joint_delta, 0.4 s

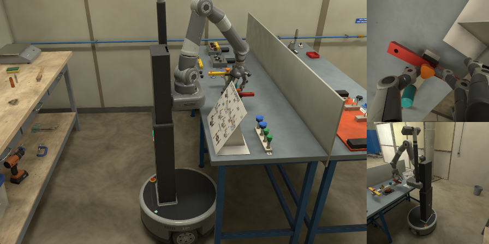R joints -33 10 -16 131 -7 46 158, 424 116 160, 0 0 -100, -92 -39 0, 28, tips 0 -27 174, 30 95 176, 0 25 177, -30 102 174. Torso joints 808. Base. Camera -217 -1758 1078, 12 85 -51, 99 -15 -1

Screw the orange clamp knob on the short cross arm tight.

R456501453500512503531506t500496500i500500500m500504501r500501500 B500500500
